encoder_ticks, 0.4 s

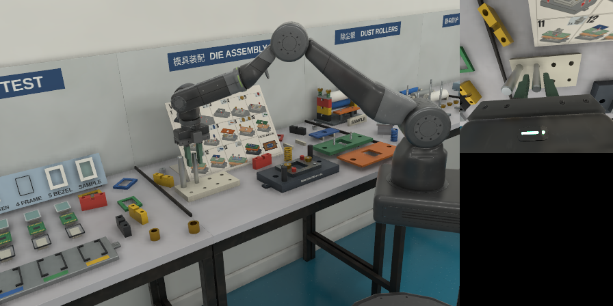R joints -12 63 45 0 72 48, 748 86 99, 0 0 -100, -58 -81 0, 29. Torso joints 463. Base. Camera 127 1200 600, 38 -86 -35, -92 -38 -7
1907,2766,2558,2051,2868,2593,29,463,0,0,2048

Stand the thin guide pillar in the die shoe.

1907,2771,2561,2050,2859,2593,29,463,0,0,2048
